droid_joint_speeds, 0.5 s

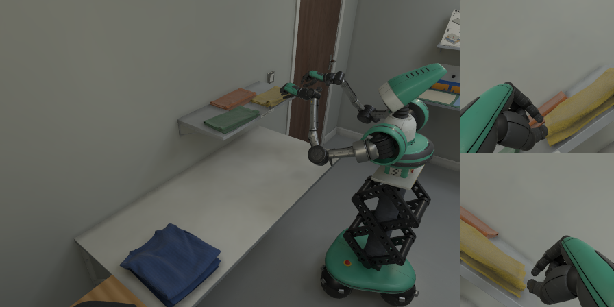R joints 67 24 -27 103 18 -71 27, 655 -138 445, 68 8 -73, 72 9 69, 0, tips 15 36 124, 16 57 125, 6 44 74, -10 40 66, -21 39 60. L joints 69 23 -31 103 16 -72 31, 653 102 446, 68 -10 -72, -72 10 -69, 0, tips 15 -36 125, 16 -57 125, 6 -44 74, -10 -40 66, -22 -39 60. Torso joints 261. Base. Camera -263 1669 1170, 55 -65 -53, -77 -64 -2

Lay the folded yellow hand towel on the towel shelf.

[-0.02, 0.02, 0.01, 0.05, 0.01, -0.03, 0.01, 1.00, 0.000, 0.000, 0.000, 0.000, 0.000, 0.000, 0.000, 0.000, 0.000, 0.000, 0.000, 0.000, 0.000, 0.000, 0.000, 0.00, 0.03, -0.02, 0.05, 0.01, -0.01, 0.04, 0.99, 0.000, 0.000, 0.000, 0.000, 0.000, 0.000, 0.000, 0.000, 0.000, 0.000, 0.000, 0.000, 0.000, 0.000, 0.000, 0.000, 0.000, 0.000, 0.000]
